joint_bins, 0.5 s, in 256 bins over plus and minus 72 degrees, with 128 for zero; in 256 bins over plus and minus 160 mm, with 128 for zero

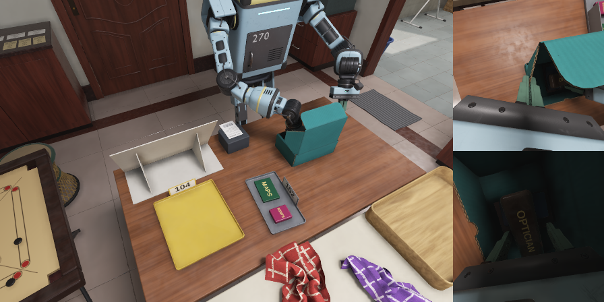R joints 65 17 -69 64 64 -66 -46, 560 -73 55, 15 29 -95, 99 -8 13, 72. L joints 64 18 -50 83 43 -84 20, 591 97 194, 39 -19 -90, -42 -91 1, 2. Torso joints 510. Base. Camera 1210 -723 916, -63 26 -73, 40 92 -2

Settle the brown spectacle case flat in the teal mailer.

127 126 128 123 128 130 126 167 128 128 128 128 128 128 128 0 128 128 128 128
